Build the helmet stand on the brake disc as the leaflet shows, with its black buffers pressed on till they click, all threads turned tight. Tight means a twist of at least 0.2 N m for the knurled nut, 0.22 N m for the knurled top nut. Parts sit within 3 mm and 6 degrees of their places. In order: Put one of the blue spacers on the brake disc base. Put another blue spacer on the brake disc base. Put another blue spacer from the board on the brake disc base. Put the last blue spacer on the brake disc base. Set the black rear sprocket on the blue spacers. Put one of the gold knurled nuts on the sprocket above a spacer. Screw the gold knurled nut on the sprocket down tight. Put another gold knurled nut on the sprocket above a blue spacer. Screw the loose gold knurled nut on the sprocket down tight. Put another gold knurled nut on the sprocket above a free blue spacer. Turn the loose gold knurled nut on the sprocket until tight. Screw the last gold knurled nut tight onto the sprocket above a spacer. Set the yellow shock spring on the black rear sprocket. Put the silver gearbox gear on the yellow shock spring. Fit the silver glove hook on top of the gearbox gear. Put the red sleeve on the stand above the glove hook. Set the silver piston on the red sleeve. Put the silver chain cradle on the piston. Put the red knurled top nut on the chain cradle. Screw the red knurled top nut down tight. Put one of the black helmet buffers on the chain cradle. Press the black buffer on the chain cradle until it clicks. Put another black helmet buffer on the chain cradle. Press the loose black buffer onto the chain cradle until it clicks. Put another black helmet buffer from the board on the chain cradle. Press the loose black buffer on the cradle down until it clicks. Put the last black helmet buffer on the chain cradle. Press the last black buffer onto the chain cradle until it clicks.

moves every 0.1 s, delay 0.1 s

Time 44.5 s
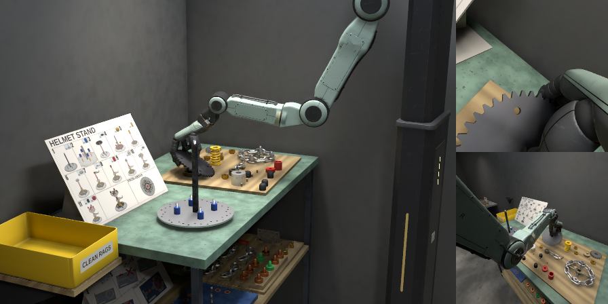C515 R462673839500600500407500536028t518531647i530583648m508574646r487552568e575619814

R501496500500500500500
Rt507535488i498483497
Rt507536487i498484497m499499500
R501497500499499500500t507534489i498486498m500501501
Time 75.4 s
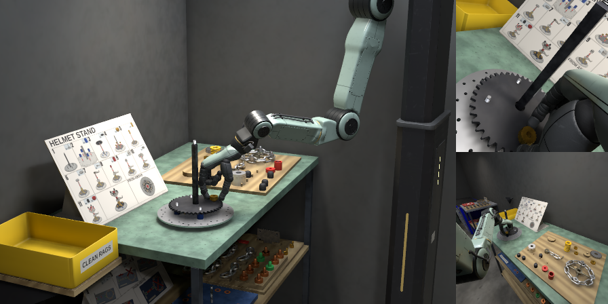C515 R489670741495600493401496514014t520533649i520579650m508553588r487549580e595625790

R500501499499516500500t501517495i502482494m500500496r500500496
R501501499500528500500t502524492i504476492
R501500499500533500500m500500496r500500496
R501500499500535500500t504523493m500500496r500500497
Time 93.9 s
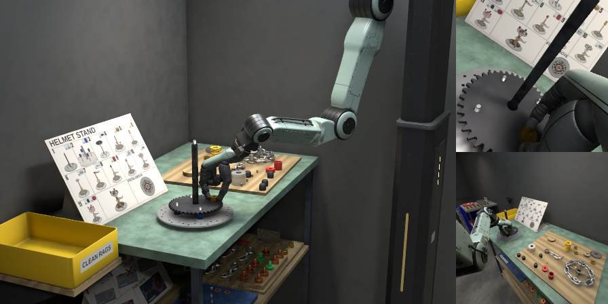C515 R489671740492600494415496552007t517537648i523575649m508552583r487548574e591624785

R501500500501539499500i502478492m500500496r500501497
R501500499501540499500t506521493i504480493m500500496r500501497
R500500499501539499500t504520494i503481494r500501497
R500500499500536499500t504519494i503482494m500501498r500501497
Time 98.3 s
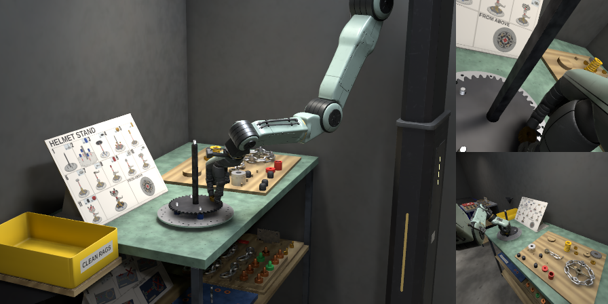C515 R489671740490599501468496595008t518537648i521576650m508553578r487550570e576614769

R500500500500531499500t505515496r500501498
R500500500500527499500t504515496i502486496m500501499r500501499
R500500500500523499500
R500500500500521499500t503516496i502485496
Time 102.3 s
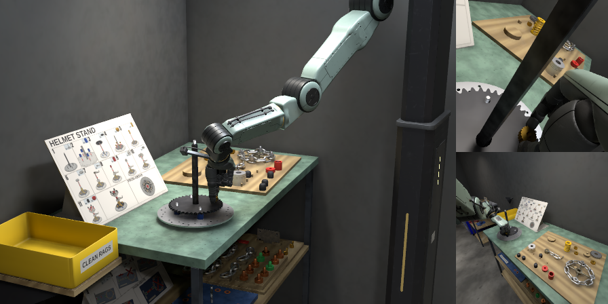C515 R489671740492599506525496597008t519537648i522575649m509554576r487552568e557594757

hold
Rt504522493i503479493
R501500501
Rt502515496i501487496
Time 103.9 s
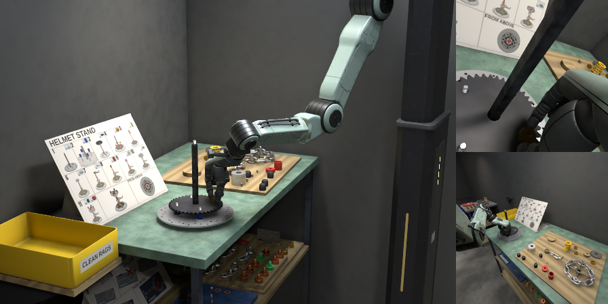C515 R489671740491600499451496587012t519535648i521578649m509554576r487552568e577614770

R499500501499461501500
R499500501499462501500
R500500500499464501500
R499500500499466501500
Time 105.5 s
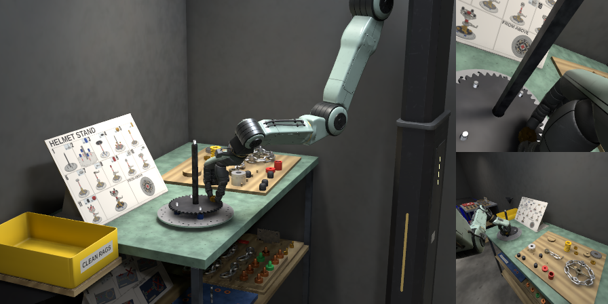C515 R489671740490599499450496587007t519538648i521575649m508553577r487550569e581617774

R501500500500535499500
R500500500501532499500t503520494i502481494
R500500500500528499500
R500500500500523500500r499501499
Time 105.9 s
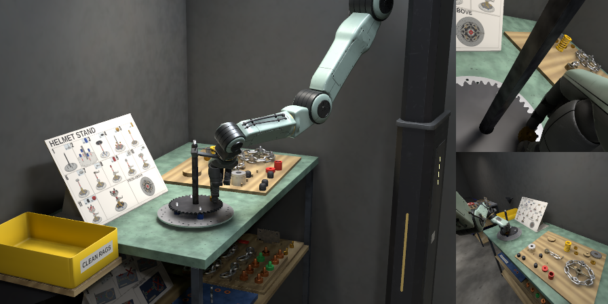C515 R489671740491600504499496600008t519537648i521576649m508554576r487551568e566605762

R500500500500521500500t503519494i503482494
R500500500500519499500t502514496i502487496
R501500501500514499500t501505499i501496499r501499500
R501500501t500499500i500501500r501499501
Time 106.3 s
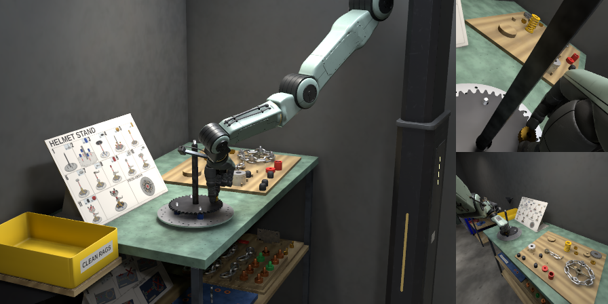C515 R489671740492599507529496595009t519537648i521575649m508554576r486552567e555591756

R501500501499495500500
R501500501499486500500
R501500501500482500500t500499500i500501500
R500500501501480500500
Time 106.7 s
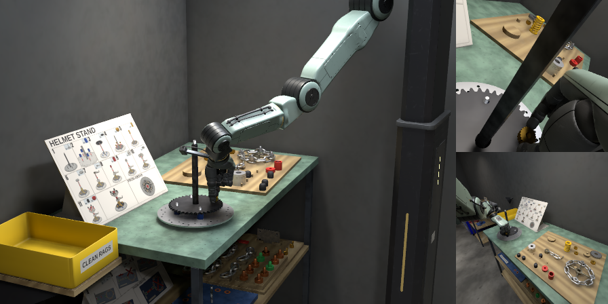C515 R489671740492600505520497598012t520534648i521577650m508554576r487551568e557594757

R500501501501475500500
R500501500500471500500i500499500
R501500501500468501500t500501500
R501499501500465501500
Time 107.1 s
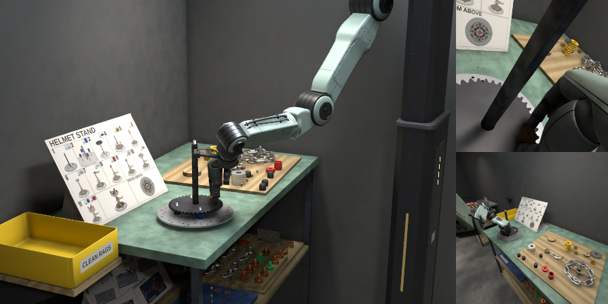C515 R489671740492600502480496598013t519534648i521578650m508554576r487551568e568606763

R500500501500463501500
R499500501499462501500
R499500501499461500500
R500500501500461501500
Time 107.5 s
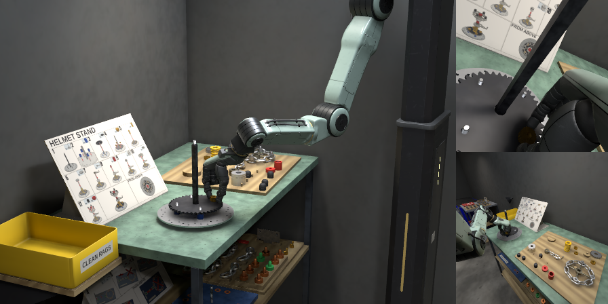C515 R489671740492600497431497572012t519534648i521578650m508554576r487551568e583619776

R500500501500463501500
R499501500499466501500
R499500500499468500500i499501500m500499506r500498506
R499500500499476500500i499500500m500499514r500497512
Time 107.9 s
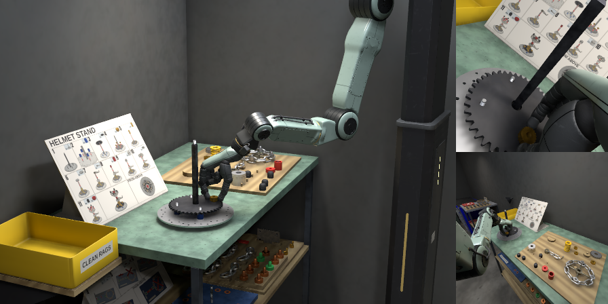C515 R489671740494600493403496526012t519534648i521578650m508554576r487551568e593625787

R499500500499488501500t501510498i501490498m500499511r500498508
R500500500499505501500t502519494i503481494m500500502r500500501
R501501500499521500500t503525492i504477492m500500496r500500496
R501500499500529500500
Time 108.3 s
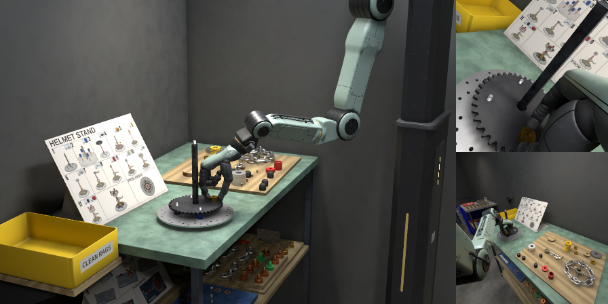C515 R489671741494600492402496518008t519537648i521576649m508552586r487549576e595626790

R501500499500533500500i504478492m500500496r500500497
R501500499500536499500m500500496r500500497
R501500499501538499500r500501497
R500500499501539499500t505522493m500500496r500501497
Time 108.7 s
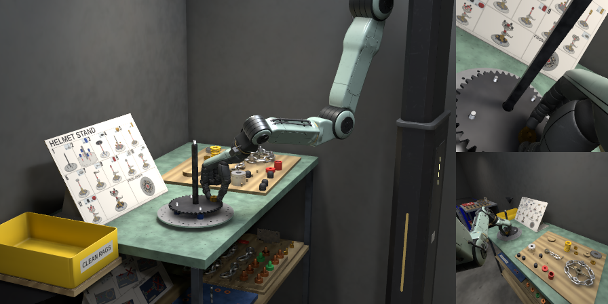C515 R489671740491599495424496565007t518537648i522575649m508552580r487548572e589622782

R500500499501539499500t505521493i502480493r500501497
R501500499500539499500m500501497
R500500499500536499500t506520494i502481494r500501498
R500500500500533499500m500502499r499502499
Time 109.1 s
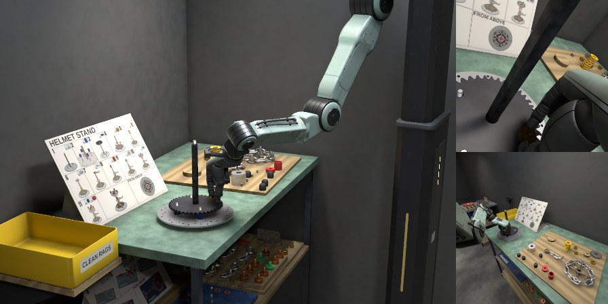C515 R489671740490599501472496596008t518537648i521575649m508553577r487550569e575613768

R501499500500529499500t505519494i503482494
R500500500500525499500
R499500500500522499500t503518495i502483495
R500500500500520500500t503517495i502484495r500500499
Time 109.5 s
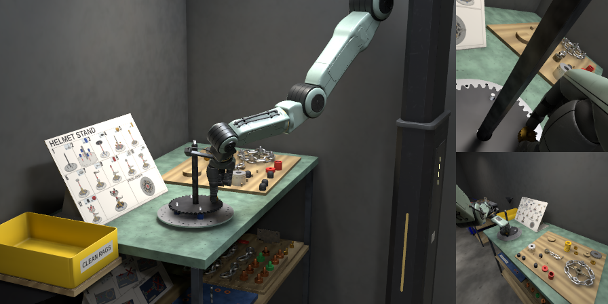C515 R489671740492600505514496599009t520537648i521575649m508554576r486551568e561599759

R500500500500514500500
Ri502485495
Rt503516495
Rt503516496
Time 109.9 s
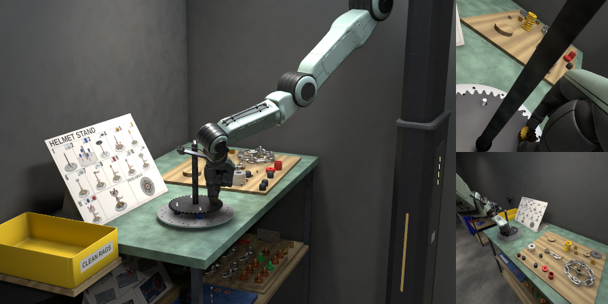C515 R489671740493600507530496595009t519537648i521575649m508554576r486551567e553590755

Rt503514496i502487496
R501500501500502500500t501507499i501494499
R501500501500503500500t500501500i500501500
R500500500500497500500t500500499
R500500500500488500500t500500499
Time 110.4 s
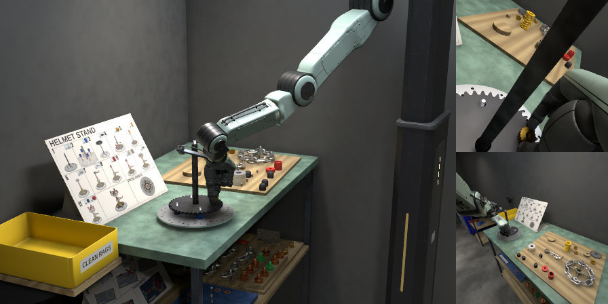C515 R489671740493600507532496595011t519535649i521576650m508554576r486551567e553589755

R501500501500483500500i500501500
R501500501500481500500t500499500
R500500501500476500500
R500500501500472500500
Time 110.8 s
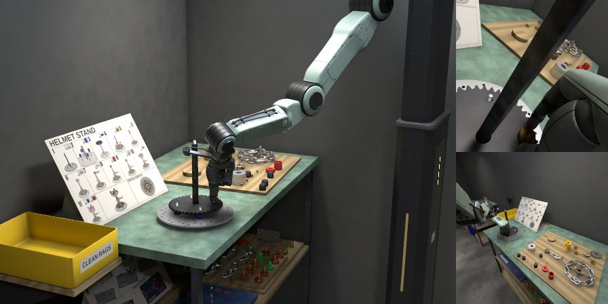C515 R489671740492600505510496599013t519534648i521578650m508554576r486551567e561599759

R500500501500469501500
R500500501500466501500m500499503r500499502
R500500501500463501500r500499503
R500500501500462501500
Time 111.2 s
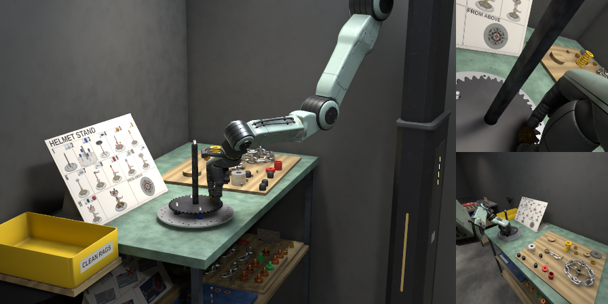C515 R489671740491600500464496593013t519534648i521578650m508554577r486551567e575613768

R500500501500461501500m500500502
R499500501499461501500t500499500i499501500m500498504r500499505
R499501501499462501500m500498504
R499501500499465501500m500499503
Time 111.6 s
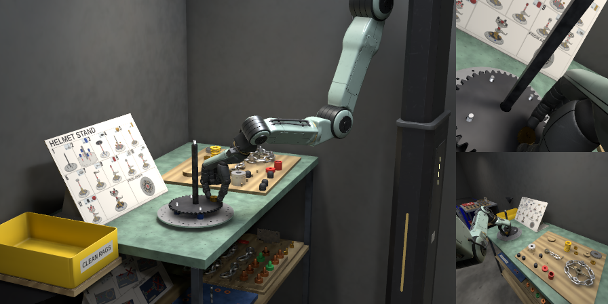C515 R489671741492600496418496558013t519534648i521579650m508553580r486550571e588622782

R499500500499467500500t500499501m500500503r501499504
R499500500499474500500t500502501i500497500m499501507r501499506
R499500500499486501500t500504500i500496500
R499500500499501501500r500500502
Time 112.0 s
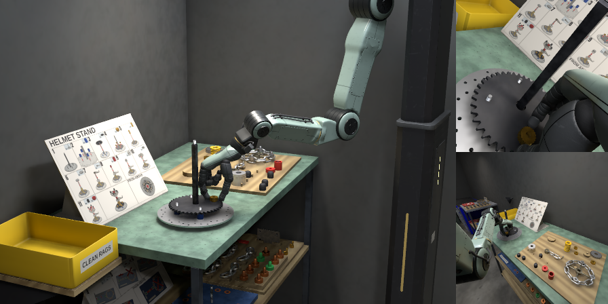C515 R489671741495600493401496513013t519533649i520579650m508551585r487548577e595625790

R500500499500518500500t501511497i502489497m500501499r500500498
R501500499500529500500t502520494i503481494m500500496r500500496
R501500499500533500500t503522493i504479492
R500500499500535500500i503479493m500500496r500500496
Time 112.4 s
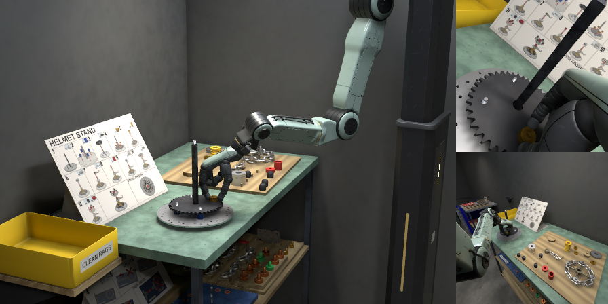C515 R489671741493600493406496533009t518537648i521576650m508553587r487548578e593625788

R500500499500538500500m500500496r500500497
R501499499500540500500t505521494m500500496r500500497
R501500499501540499500t506520494i503481494m500500496r500500497
R500500499501540499500t505519494i503482494m500500496r500501497
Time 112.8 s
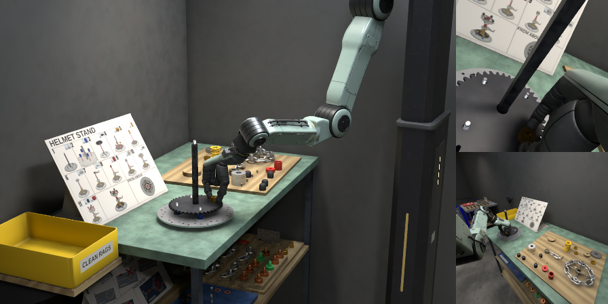C515 R489671740490599497437496578008t517537648i521575650m508553582r487548573e584619776

R500499499500538499500t505517495i503484495r500501497
R500499499500534499500t504516496i502485496m500500497r500501497
R500499500500531499500t505515496i502486496m500501497
R500499500500526499500t505514496r499501498
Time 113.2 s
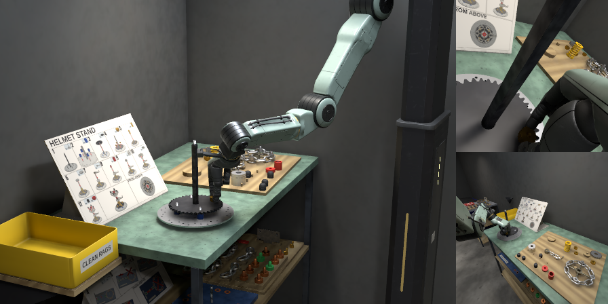C515 R489671740490599502488496599008t518537648i521575650m508553578r487550570e569607763

R500500500500522499500t504513497i501488497r499502499
R500500500500521499500t504511497i501490497
R500499500500517499500t502506499i501495499r501500500
R500499500500511499500t499500500i501500500r501499501
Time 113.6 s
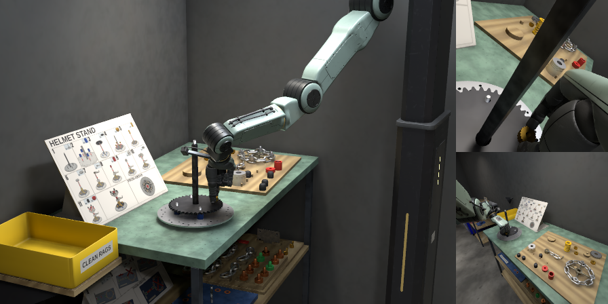C515 R489671740492600506524496597009t519536648i521575650m508554576r486551568e556593757

R500500501500501500500t499500500
R500500501500489500500t500500499i500501500r500499500
R500500501500482500500t501500500
R501500501500481500500t500499500i499501500
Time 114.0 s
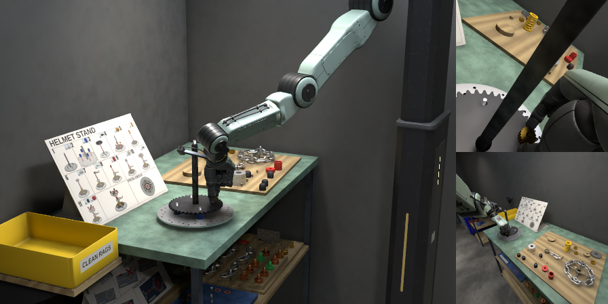C515 R489671740493600506526496597012t518534649i521577650m508554576r487550568e555592756

R501500501500478500500t500499500i499501500
R500500500500473500500
R500500501500469501500m500500502r500500501
R500500501500466501500i500501500m500499506r500499506
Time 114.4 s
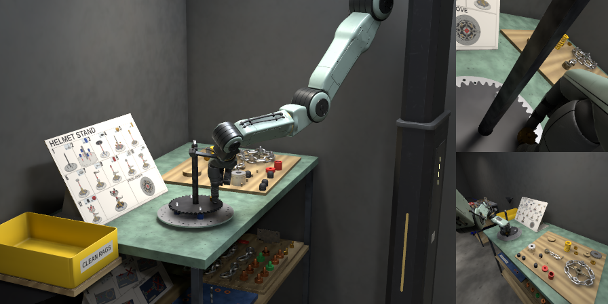C515 R489671740492600503492496600014t519533648i521578650m508554576r487550568e567605762

R501500501500464501500m500500505r500499507
R500500501500462501500m500497506r500499507
R499501501500461501500m500498505r500500505
R499501501499461501500m500498505r500500504
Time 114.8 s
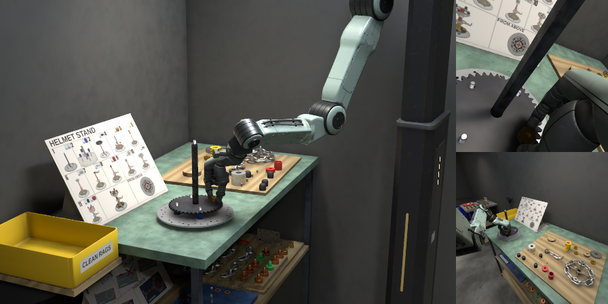C515 R489671740491600498441496581014t519533648i521579650m508552582r487549575e582618774

R500500501499462500500m500500503
R500500501499464500500m500500503r500500502
R499500500499467501500m500501502
R499500500499473501500t500502501i500496500m500502503
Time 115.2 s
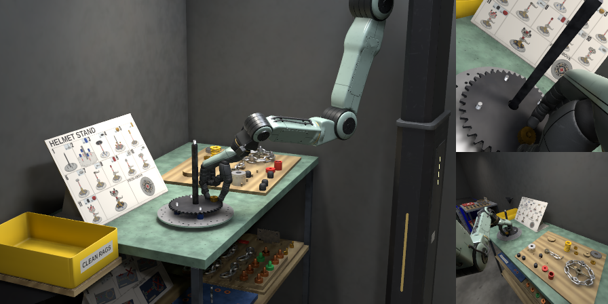C515 R489671741494600494407497536013t519533648i521579650m508550587r487549579e592624787

R499500500499483501500t501501500i500497499
R499501500499497500500t501509498i501490497m500501500r500500498
R500501500499515500500t502515495i503484495m500500496r500500496
R501500499500527500500t502519494i503481494
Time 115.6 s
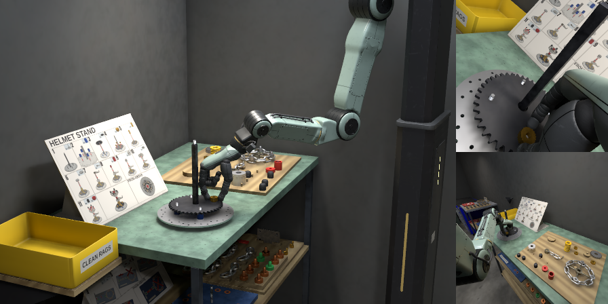C515 R489671741495600492401496511010t519535648i521577650m508552589r487549579e595626791

R501500499500532500500t503522493i504478492m500500496r500500496
R501500499500535500500t503522493i503477492m500500496r500500497
R501499499500538500500m500500496r500500497
R500499498501539499500m500500496r500500497
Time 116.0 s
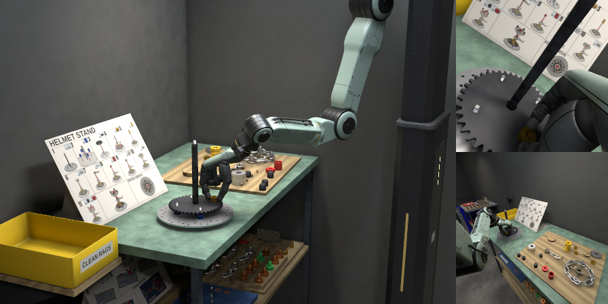C515 R489671741492599494416496554008t519537648i522575649m508552584r487549574e590623783

R500500498501540499500m500500496r500501497
R500500498501540500500
R500499499500538500500i503479493m500500497r500501497
R500499499500535499500t504521494m500501497
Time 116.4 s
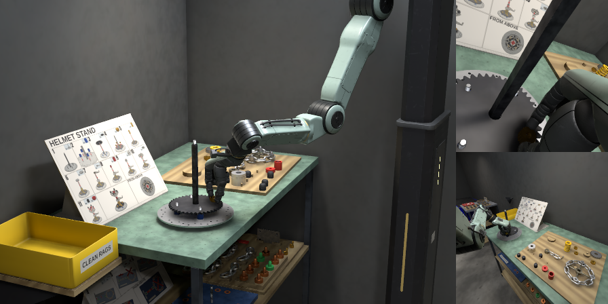C515 R489671740490599500460496592008t518537648i521575649m508552579r487550571e577614770

R500499499500532499500
R500499499500527499500t504519494i503480493m500502499r499502498
R500499500500523499500t504518495i503481494
R500499500500521499500t504516495i503483494
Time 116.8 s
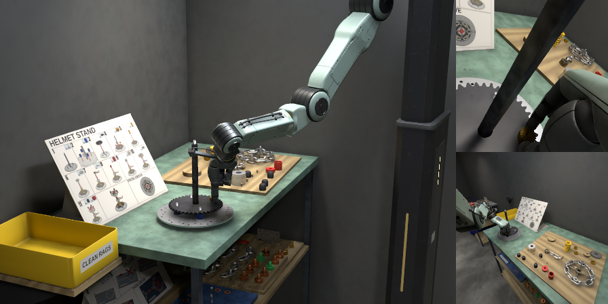C515 R489671740491599504506496600008t518537648i521575650m508553576r487551568e563601760

R500499500500518499500t503514496i502485495
Rt503512497i502488497
Rt502506498i501493498m500500499
hold
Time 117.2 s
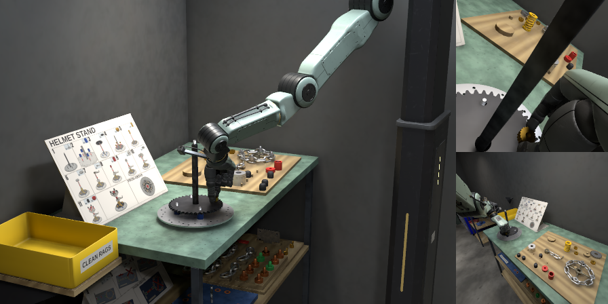C515 R489671740493600507530496595010t520536648i521575650m508554576r486552567e554590755

R500500500500501500500i501493498
Rt501509498i501493498
R500499500500500500500t501510498i501491498m500500501
hold
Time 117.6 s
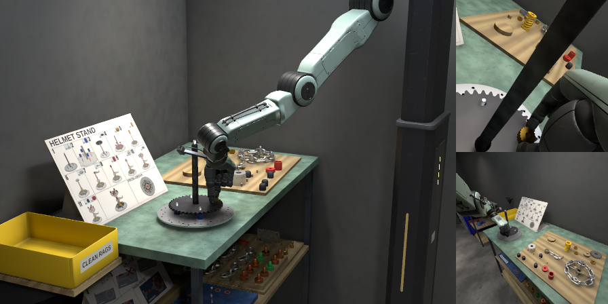C515 R489671740493600507530496595011t520535648i521576650m508554575r486552567e553589755

hold
R500500500500502500500t501506499i501494499
Rt500501500i500499500
R500500500500495500500t500499500i500501500m500500499
